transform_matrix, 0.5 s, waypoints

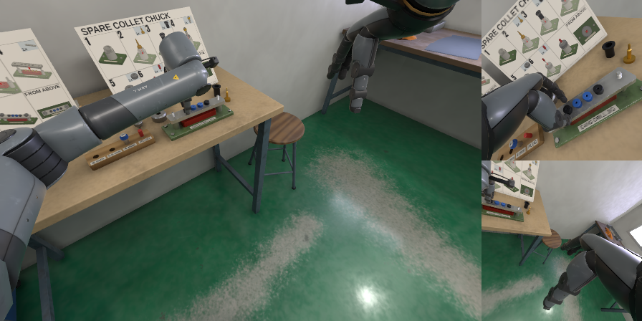R 498 -160 270, 0 0 -100, 100 0 0, 96, tips 17 -13 122, 29 106 123, 6 107 125, -18 107 121. L 711 229 78, 0 -2 -100, -75 -66 1, 14, tips 17 -25 124, 25 -67 125, 6 -44 74, -13 -40 66. Base. Camera 130 5 454, 69 5 -73, 7 -100 0
right matrix: 0.000 1.000 -0.001 0.498 1.000 0.000 0.000 -0.160 0.000 -0.001 -1.000 0.270; gripper: 0.096; thumb: 0.017 -0.013 0.122; index: 0.029 0.106 0.123; middle: 0.006 0.107 0.125; ring: -0.018 0.107 0.121
left matrix: 0.664 -0.748 0.002 0.711 -0.748 -0.664 -0.020 0.229 0.016 0.012 -1.000 0.078; gripper: 0.014; thumb: 0.017 -0.025 0.124; index: 0.025 -0.067 0.125; middle: 0.006 -0.044 0.074; ring: -0.013 -0.040 0.066
base: 0.000 0.000 0.000

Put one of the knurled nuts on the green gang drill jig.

right matrix: 0.000 1.000 -0.001 0.497 1.000 0.000 0.001 -0.161 0.001 -0.001 -1.000 0.270
left matrix: 0.664 -0.748 0.003 0.711 -0.748 -0.664 -0.022 0.229 0.019 0.012 -1.000 0.110
